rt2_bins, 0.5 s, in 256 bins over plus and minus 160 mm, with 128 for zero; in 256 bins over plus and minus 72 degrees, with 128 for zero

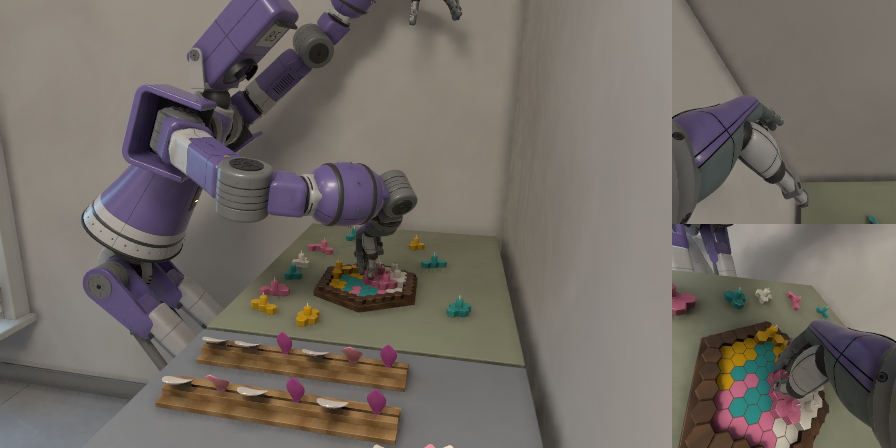R 489 -205 845, 2 1 -100, -38 93 1, 12, tips 14 33 125, 24 59 126, 6 61 125, -10 41 59. L 634 136 1400, 22 -21 -95, -96 -22 -18, 96, tips 15 12 123, 21 -106 124, 4 -106 125, -13 -107 122. Base. Camera 507 -1271 1251, -8 96 -27, 100 9 1

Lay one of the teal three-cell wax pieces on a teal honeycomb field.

0 128 128 148 128 129 128 196 129 124 128 128 132 128 128 130 128 128 127 133 128 128 128 128 128 128 0 128 128 128 128 128 128 128 128 128 128 128 128 128 128 128
